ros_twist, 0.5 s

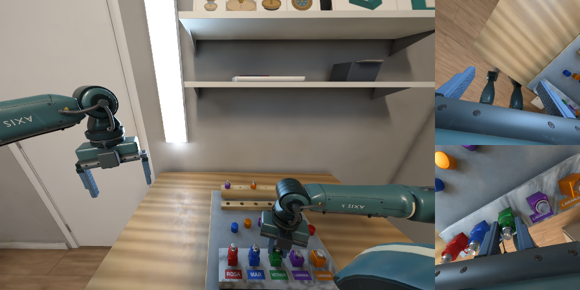R 285 -305 99, 0 -1 -100, -65 -76 0, 27. L 492 62 305, 0 0 -100, 0 -100 0, 110. Base. Camera 114 -38 550, 84 -37 -40, -41 -91 0

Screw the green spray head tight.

right_twist: {linear: {x: 0.000, y: 0.001, z: 0.000}, angular: {x: 0.00, y: -0.01, z: -2.18}}
right_gripper: {position: 0.021}
left_twist: {linear: {x: 0.000, y: 0.000, z: 0.000}, angular: {x: 0.00, y: 0.00, z: 0.00}}
left_gripper: {position: 0.110}
cmd_vel: {linear: {x: 0.000, y: 0.000}, angular: {z: 0.000}}
